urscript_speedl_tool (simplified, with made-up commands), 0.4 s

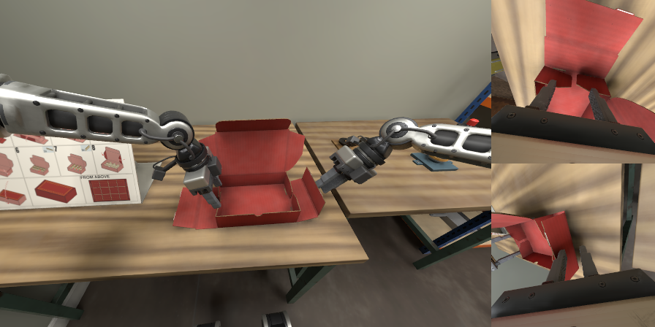R 222 364 308, -58 82 -4, 81 58 6, 26. L -80 363 284, 26 96 3, -8 -1 100, 63. Base. Head -6 42. Camera 428, 0 67 75, 100 0 0

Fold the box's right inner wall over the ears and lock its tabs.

right: speedl(in_tool([-0.001, -0.058, 0.056, 0.27, 0.01, 0.00]), a=5)
right: rq_move(124)
left: speedl(in_tool([0.000, 0.000, 0.000, 0.00, 0.00, 0.00]), a=5)
left: rq_move(110)
set_base([0.000, 0.000, 0.000])
set_head([0.00, 0.00])
